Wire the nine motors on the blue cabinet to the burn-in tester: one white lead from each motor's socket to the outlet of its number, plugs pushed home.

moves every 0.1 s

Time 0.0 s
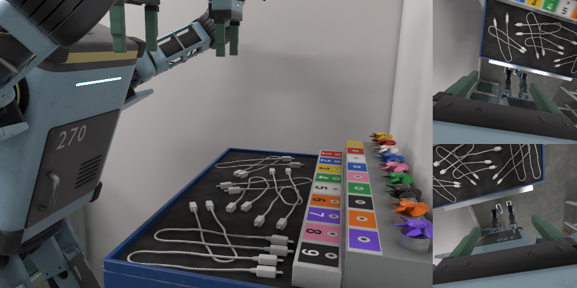C514 R464502438500600501471501404110e457485370 L506508507499600500471500404110e499488575

hold
R499496500 L499496500
R498488501500500499500e495487501 L498487501500500499500e496488501
R497479501499500498500e490477501 L497477501499500498500e492478501
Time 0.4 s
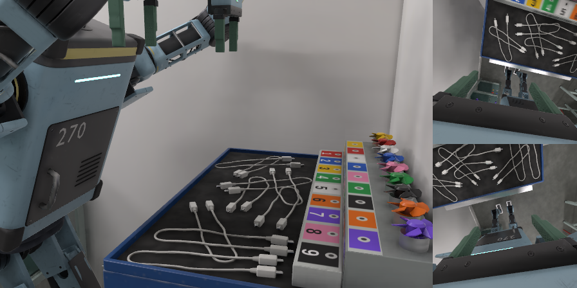C514 R463498438501600501471501404110e456483371 L506503507501600500471500404110e498486575

R496473501e487472502 L497471500e490473501
R498474501500500500500e487475503 L498474500500500500500e491476498
R500476500e487478503 L500476500e491478498
R501483499e487483502 L501483500e491483499
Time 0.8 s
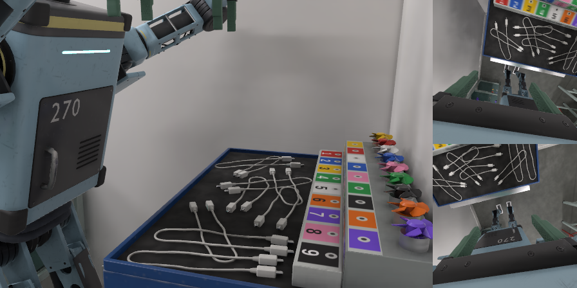C514 R462487438502600500471501404110e450471372 L505491507501600499471500404110e494475574

R502487499e485485501 L502488500e489484499
R504493499500500501500e485489501 L504495499501500501500e489487499
R505502499501500502500 L505504499501500502500
R504505499501500502500
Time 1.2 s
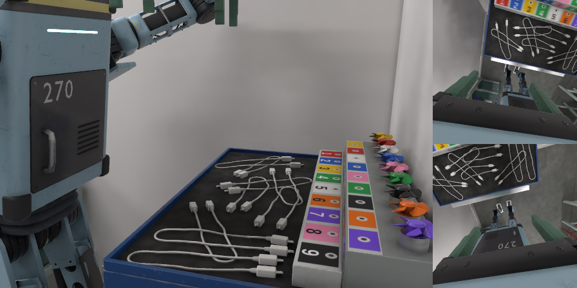C514 R464485438500600501471501404110e444467373 L506491507499600501471500404110e490470574

hold
hold
hold
L498499500500500500500 B500499501
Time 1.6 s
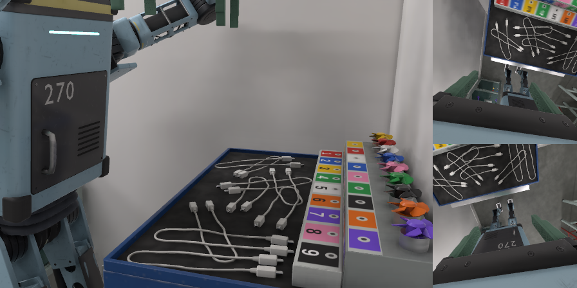C514 R464485438500600501471501404110e445468372 L506490507500600500471500404110e490470574

B502493503
B504485506
B507478510
B508473512
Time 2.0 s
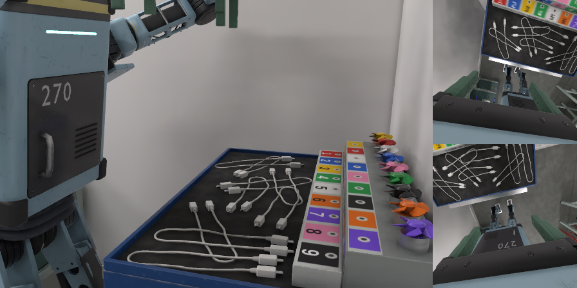C514 R465485432500600501473501404110e447468367 L506490502499600500473500404110e489471569

B509471513
R500499500 B508472513
B507477511
B504484507
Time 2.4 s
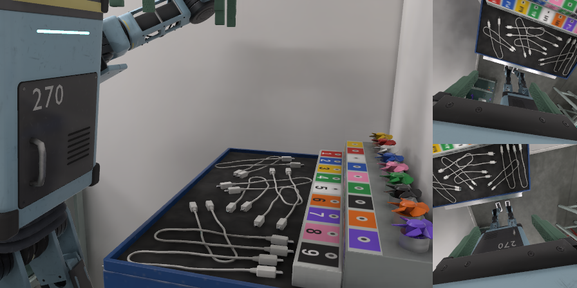C514 R467485421500600501476501403110e451468357 L505490493499600501476501403110e485470560

B502493503
hold
hold
hold
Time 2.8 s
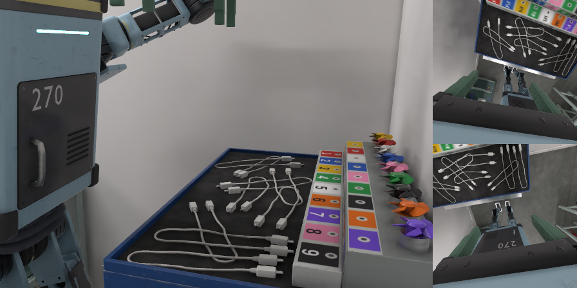C514 R467485422500600501477501403110e452468355 L505490494499600500477500403110e485470559

hold
hold
hold
L500500501
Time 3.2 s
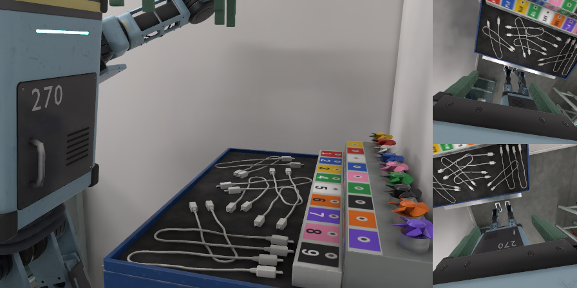C514 R467485421500600501477501403110e452468355 L505490493499600500476500403110e485470559

hold
hold
R503508494502508498460e489497487
R506517488505516497460e477494473
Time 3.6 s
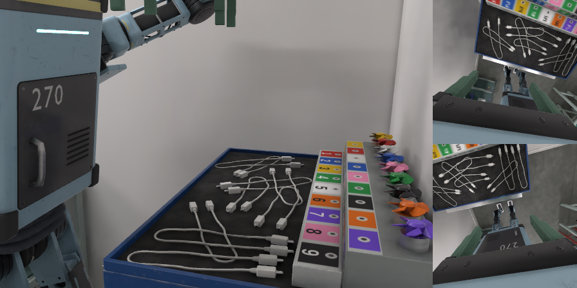C514 R468487420502600503469503405097e450467353 L505490493499600500476500403110e485470559

R508524482508523496460e472500466
R509528478510529496460e474513464
R510530477511531496460e474521464
R512533477513532497470e473526465
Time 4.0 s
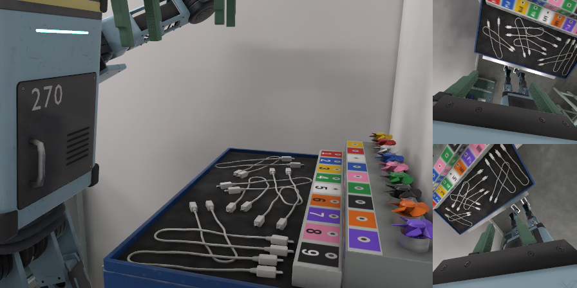C514 R472500411512598515432519429039e438471338 L505490493500600500476500403110e485470559

R512533477514532498500e472530466
R511532476514532499500e472533470
R511531476515532500500
R511530477516531501500
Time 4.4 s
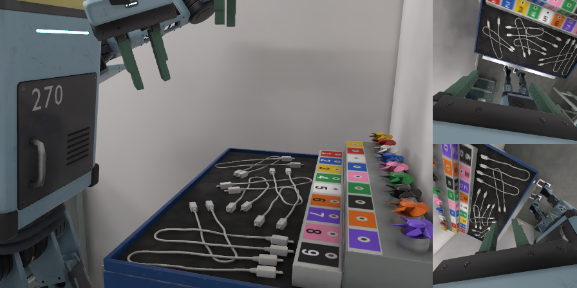C514 R477514400523593529408531475031e425485325 L505490493500600500476500403110e485470559

R510530479516528502500
R509526481515524502500
R507520485512518502500
R505514489509513502500
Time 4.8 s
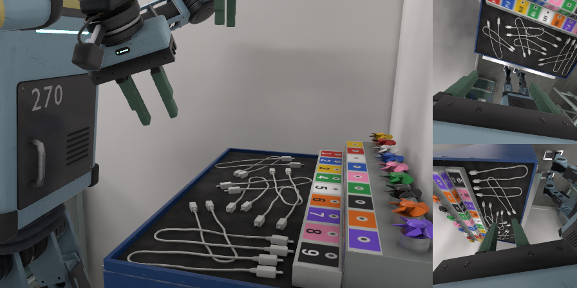C514 R481524393531587538405529510031e412495318 L505490493499600500476500403110e485470559

R503507495504507501500
R501502499
R500500500500500500500
R500500500
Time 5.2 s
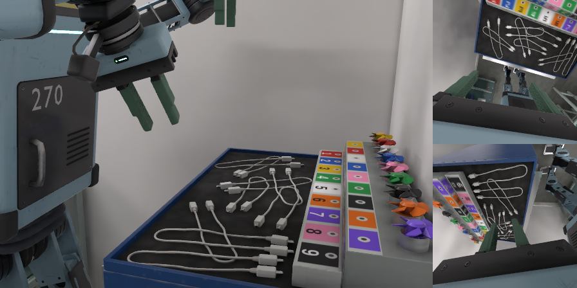C514 R481526391533586539406528517031e410496317 L505490493499600500477500403110e485470559

hold
L501500499
L503501498499500499500
L506502497498501497500
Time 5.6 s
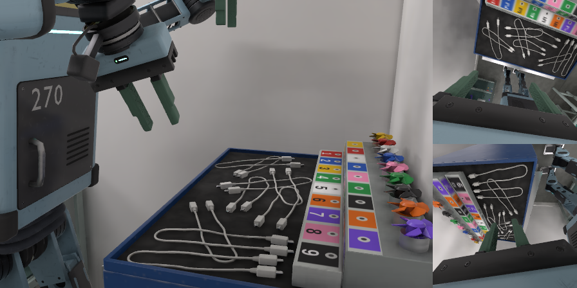C514 R481526391533586539406528517031e410496317 L506491492501600499476500403110e485470559

L509502496497501495500
L512502494496501493500
L516502492495502492500e498500503
L519502490494502490500e498500504
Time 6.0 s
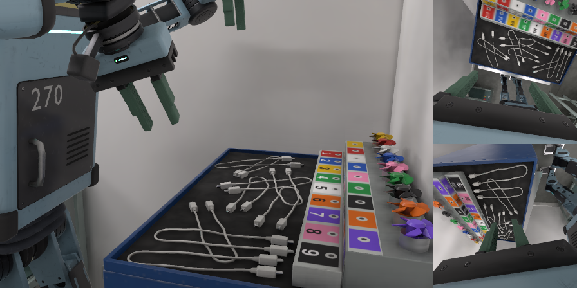C514 R481526391533586539406528517031e410496317 L512492489511599493474496404110e485471559

L522501489494503487500e498501504
L526501489494504486500e499503504
L529497488493505484500e498503505
L531496488493506481500e498504506
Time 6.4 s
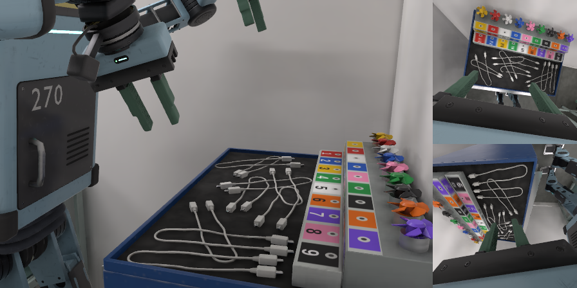C514 R481526391533586539406528517031e410496317 L522492485529594483467493406110e484472561

L532491488493507478500e498504506
L533487487494509477500e498504506
L534484487495510475500e498504506
L533479487497511472500e497504507
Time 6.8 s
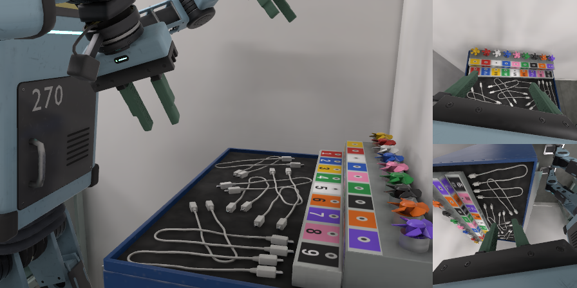C514 R481526391533586539406528517031e410496317 L536487479555577469454498411110e483474564

L530475487498512470500e497505507
L525470486500514469500e496505508
L520468486502515467500e497506508
L514466486503515465500e496506509
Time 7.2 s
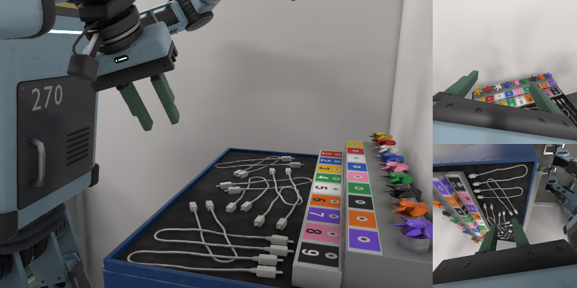C514 R481526391533586539406528517031e410496317 L548473472578541453440527425110e482476566

L507465484506516463500e496507509
L497462483508517462500e496506508
L489468482510517462500e496506508
L481473481512518461500e496508509
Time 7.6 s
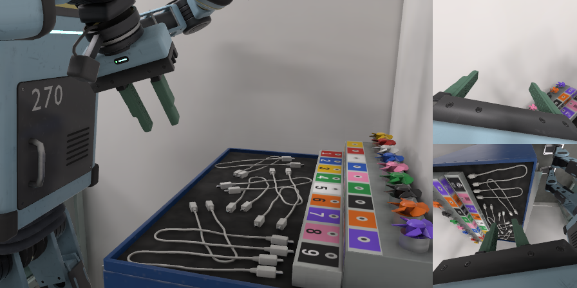C514 R481526391533586539406528517031e410496317 L546458464576503435451568446110e481478570

L474474482513517459500e495506509
L469481484515515459500e495505508
L465487486517514459500e495506508
L461494486518514458500e494504508
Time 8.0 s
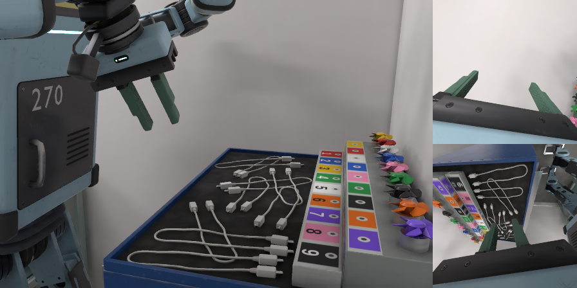C514 R481526391533586539406528517031e410496317 L534450458555481419488594469110e478480573

L460506487520514459500
L459515489521514460500
L459523491521514461500
L461532494521514462500
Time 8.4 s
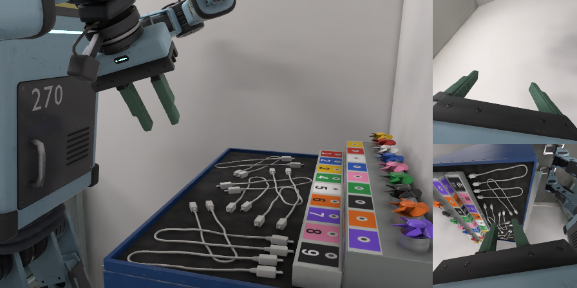C514 R481526391533586539406528517031e410496317 L515456453524483404544590495110e475481577

L464538498521514463500e495506507
L470544502522513465500e495505507
L474549506523513467500e495504506
L479550511523513469500
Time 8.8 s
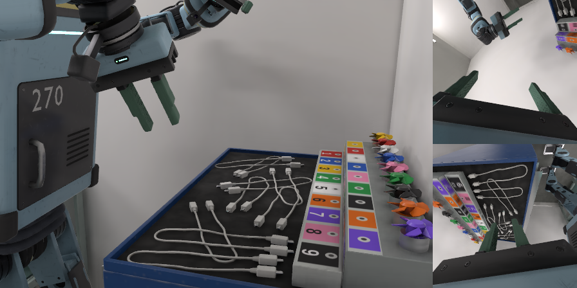C514 R481526391533586539406528517031e410496317 L500478455499513401588547505110e473483580

L484550514522513471500
L489550518522513473500
L494548521522512475500
L497544523521511477500
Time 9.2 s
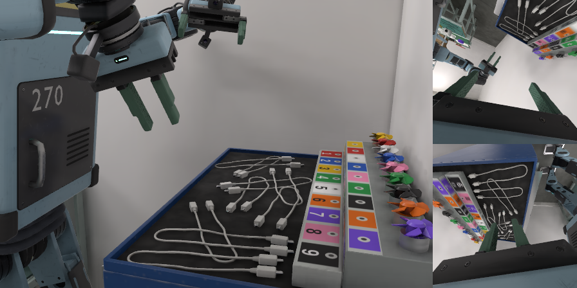C514 R481526391533586539406528517031e410496317 L496499464493546412600507496110e470484583

L500541524520510480500
L503537525519510482500
L504533525519509484500
L505528525517507486500
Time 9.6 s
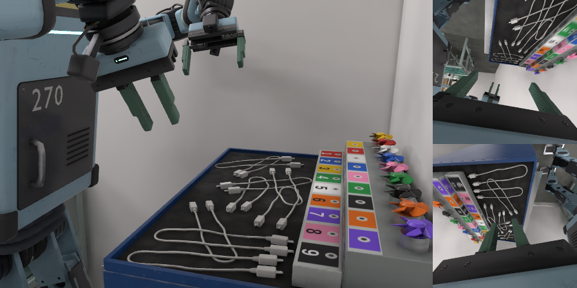C514 R481526391533586539406528517031e410496317 L497515475497570429597484480110e469485584

L506524524515506488500
L506520522514506490500
L505516519512505492500
L505513516510504493500
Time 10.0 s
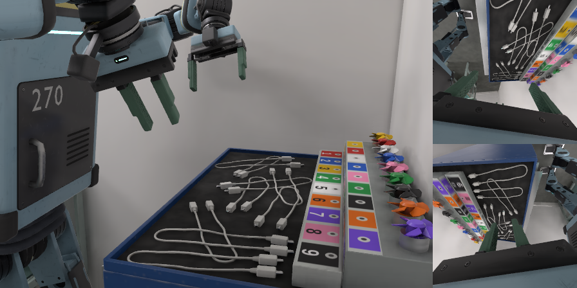C514 R481526391533586539406528517031e410496317 L500523484503582443591475468110e467486586

L504510513508503495500
L503507509506502496500
L502504506504501497500
hold
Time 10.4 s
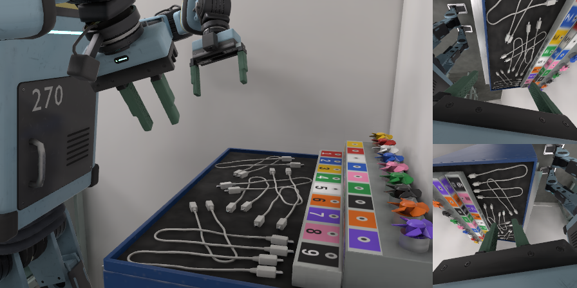C514 R481526391533586539406528517031e410496317 L501526488506586450589472463110e467486586

hold
L500500500
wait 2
R509506500500510502500
R519514499501521503500
R528520499502530503500e520499507
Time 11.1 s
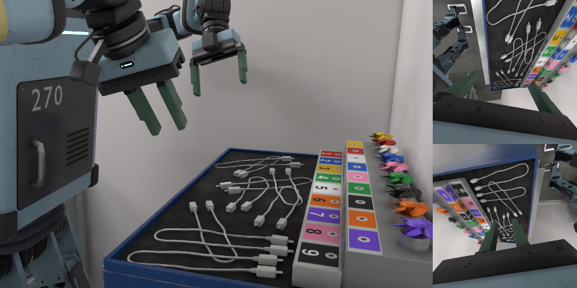C514 R485529391536587534409525532031e413497318 L501526488506586450589472463110e467486586

R534523499503537503500e526499510
R536524499504540501500
R537526499506542498500
R537526499508542496500
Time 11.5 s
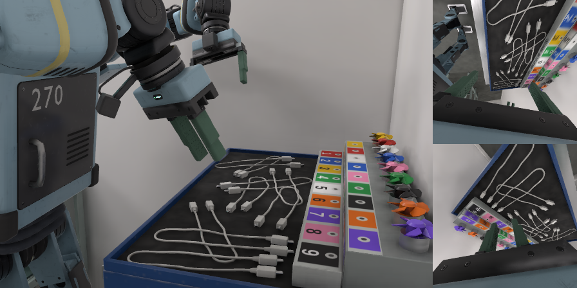C514 R499538390547587518435520573031e425498323 L501526488506586450589472463110e467486586

R537526499509541494500
R537525499510540492500
R536527499511538490500e527521520
R530531499510531490500
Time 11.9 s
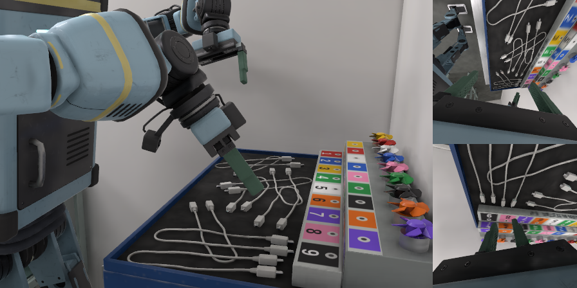C514 R517551390560580494499508600031e438507331 L501526488506586450589472463110e467486586

R522534500508523491500
R511532500505513494500
R503525499
R500514499
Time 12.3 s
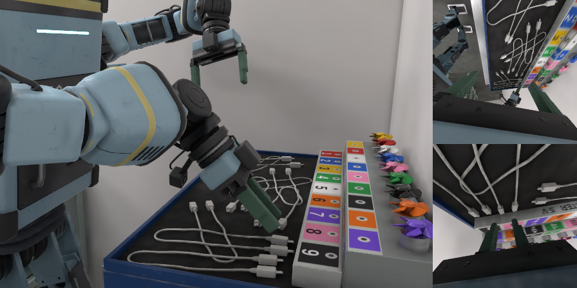C514 R523565389565575486521500598031e442517335 L501526488506586450589472463110e467486586

R499505500
hold
hold
R502510498499500497494
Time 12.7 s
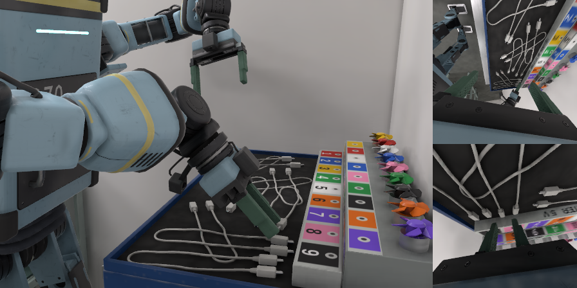C514 R523566389565575487521500598031e442517335 L501526488506586450589472463110e467486586

R504520497499500495500
R503522498499500496500e498511501
R502517499e500506502
R500510501
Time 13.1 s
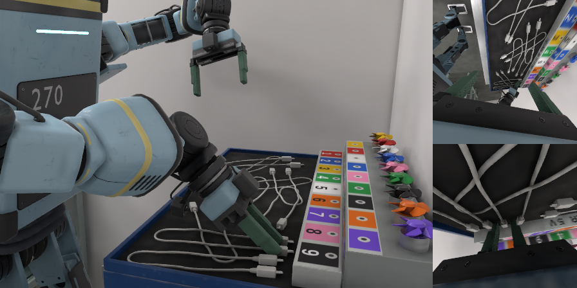C514 R524574388569571485521500598025e441522336 L501526488506586450589472463110e467486586

hold
hold
R500504500501500501476
hold
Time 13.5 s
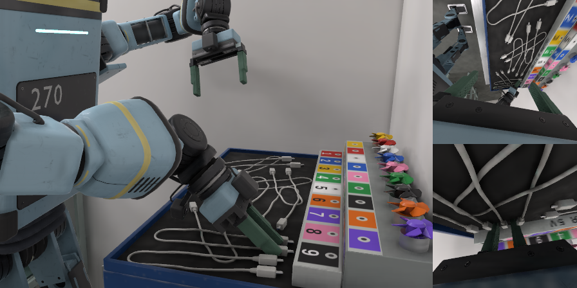C514 R524574388570570485521500598023e441522336 L501526488506586450589472463110e467486586

hold
R500504503500499501500
hold
hold
